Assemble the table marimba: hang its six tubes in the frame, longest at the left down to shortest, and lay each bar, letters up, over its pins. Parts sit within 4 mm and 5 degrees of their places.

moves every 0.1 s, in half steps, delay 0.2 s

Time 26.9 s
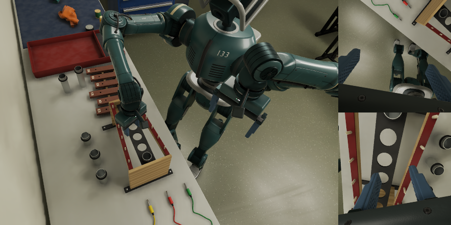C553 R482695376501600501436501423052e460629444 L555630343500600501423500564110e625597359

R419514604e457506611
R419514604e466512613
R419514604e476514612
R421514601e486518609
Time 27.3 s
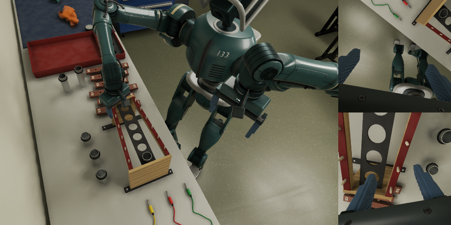C553 R464698398501600500437501422062e448630468 L555630343500600501423500564110e625597359

R420514603e494520608
R421514601
R422514604
R422514604
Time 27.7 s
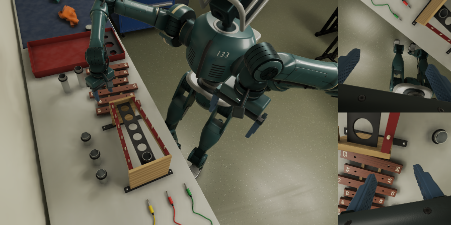C553 R446701421501600500437501422062e445634493 L555630343500600501423500564110e625597359

R421512601
R420512603
R421512601
R421512601
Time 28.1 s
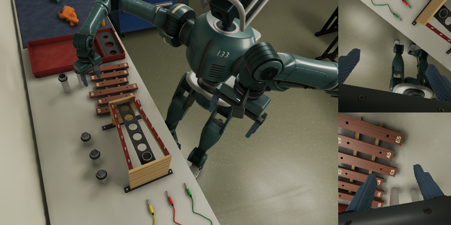C553 R429703443501600500437501422062e448641514 L555630343500600501423500564110e625597359

R420514603
R424516601500498500500
R429526592
R438538579
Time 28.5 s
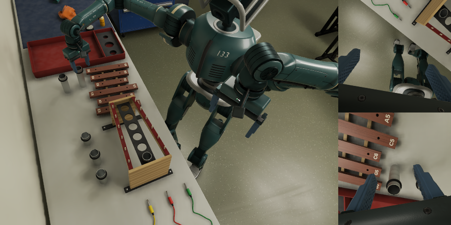C553 R411706466501600500437501422062e453646527 L555630343500600501423500564110e625597359

R463546547
R486544517
R497526501
R499508497
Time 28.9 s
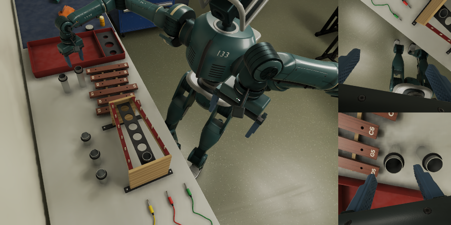C553 R400715480501600500438501422062e455649530 L555630343500600501423500564110e625597359

hold
hold
R502518501499502502500
R503536502499502502488
R502542504
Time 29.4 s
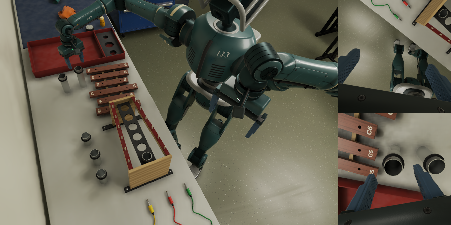C553 R400717480501600500438501422062e455649530 L555630343500600501423500564110e625597359

R501536503
R500522500
hold
hold
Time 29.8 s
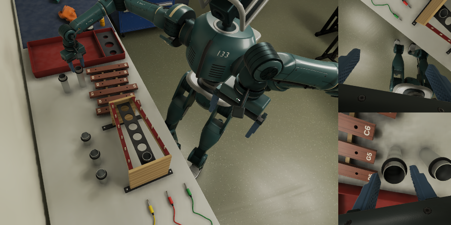C553 R400725481500600500437500422050e455650529 L555630343500600501423500564110e625597359

R500498500502500501476
hold
R500500500
hold
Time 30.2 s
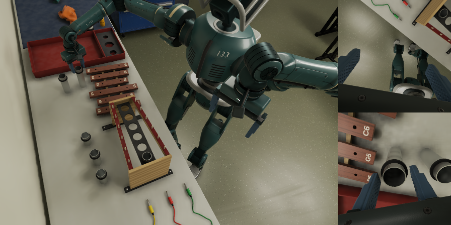C553 R400726481500600500437500422048e454650529 L555630343500600501423500564110e625597359

hold
hold
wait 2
R500476500
R502448497
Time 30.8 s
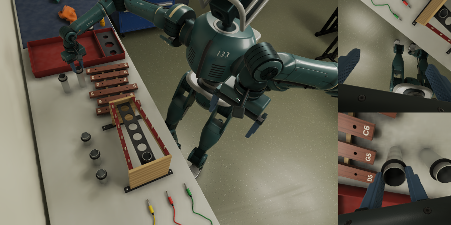C553 R400726481500600500437500422035e454650529 L556630343500600501423500564110e625597359

R512418486
R524398473
R537396453
R549404436
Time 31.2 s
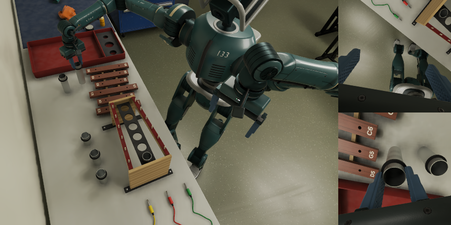C553 R401716479499600500437500422035e456649531 L555630343500600501423500564110e625597359

R560418423e487476477
R568428415e484470467
R571436411e481464460
R572442409
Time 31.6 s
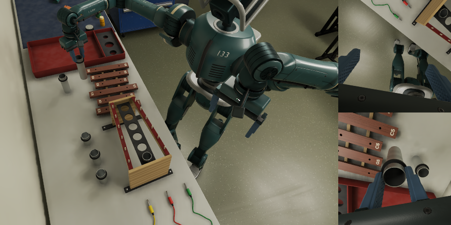C553 R412694466499600500437500422035e454646529 L555630343500600501423500564110e625597359

R574448406
R577454405
R578458403
R577460402
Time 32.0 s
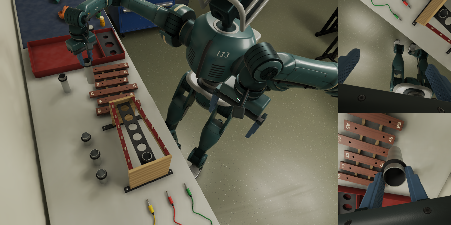C553 R428681447499600501437500422035e450638518 L555630343500600501423500564110e625597359

R576464404e493454415
R577466402e501452411
R578466401e507456405
R577470402e513462403
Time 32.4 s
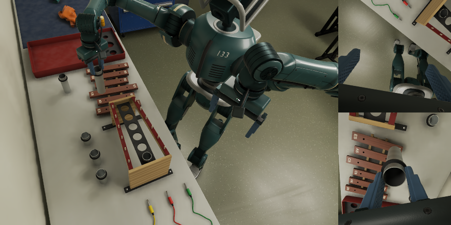C553 R445673426500600501437501422035e447628500 L555630343500600501423500564110e625597359

R578474403e521464398
R580476402e530470397
R581480400e540474396
R581484400e547480396
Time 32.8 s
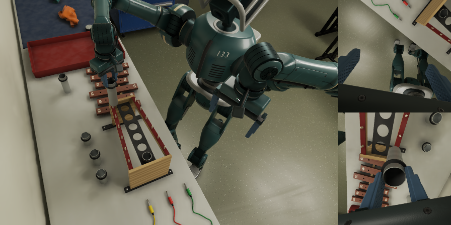C553 R463666404500600501437501422035e450619477 L555630343500600501423500564110e625597359

R581492400e554488396
R578506401e559498400
R570530412e556512412
R557548428
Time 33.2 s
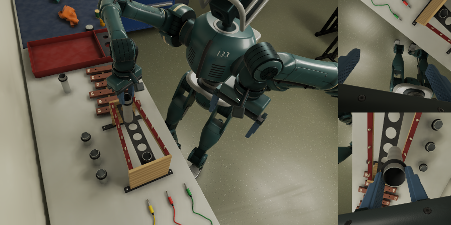C553 R481663382500600501437501422035e460615454 L555630343500600501423500564110e625597359

R532554457
R510546482
R499528497
hold
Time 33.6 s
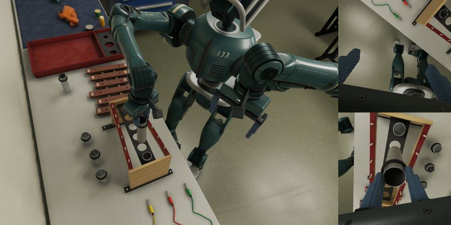C553 R494672366500600501437501422035e470619438 L556630343500600501423500564110e625597359

hold
hold
R497518501
R497538501
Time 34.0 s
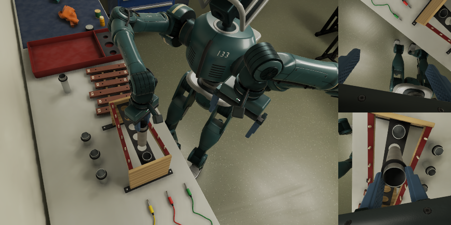C553 R494675366500600501437500422035e470620437 L556630343500600501423500564110e625597359

R500542500
R500536500
R500530500
R500530500
